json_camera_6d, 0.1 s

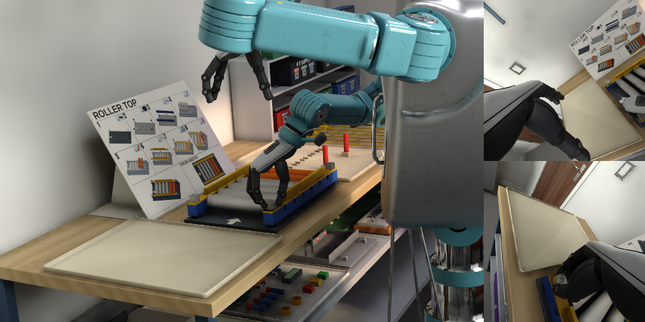R 63 89 1781, 8 96 25, -99 12 -12, 17, tips 14 29 125, 21 62 126, 4 62 126. L -4 -130 1587, 8 96 26, 94 2 -34, 96, tips 15 12 123, 21 -106 124, 4 -106 125. Base. Camera 623, -8 -96 -26
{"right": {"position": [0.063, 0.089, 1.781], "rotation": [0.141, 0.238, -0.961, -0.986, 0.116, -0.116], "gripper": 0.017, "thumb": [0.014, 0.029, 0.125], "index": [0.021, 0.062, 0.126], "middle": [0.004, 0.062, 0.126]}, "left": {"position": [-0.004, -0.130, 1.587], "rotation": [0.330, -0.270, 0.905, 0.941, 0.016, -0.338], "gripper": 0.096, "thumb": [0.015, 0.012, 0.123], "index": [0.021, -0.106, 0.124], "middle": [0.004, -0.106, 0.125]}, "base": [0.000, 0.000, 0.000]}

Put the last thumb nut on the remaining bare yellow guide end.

{"right": {"position": [0.062, 0.088, 1.780], "rotation": [-0.334, 0.269, -0.903, -0.940, -0.017, 0.342], "gripper": 0.002, "thumb": [0.016, 0.038, 0.122], "index": [0.021, 0.055, 0.124], "middle": [0.004, 0.057, 0.124]}, "left": {"position": [-0.004, -0.130, 1.586], "rotation": [0.330, -0.269, 0.905, 0.941, 0.017, -0.338], "gripper": 0.096, "thumb": [0.015, 0.012, 0.123], "index": [0.021, -0.106, 0.124], "middle": [0.004, -0.106, 0.125]}, "base": [0.000, 0.000, 0.000]}
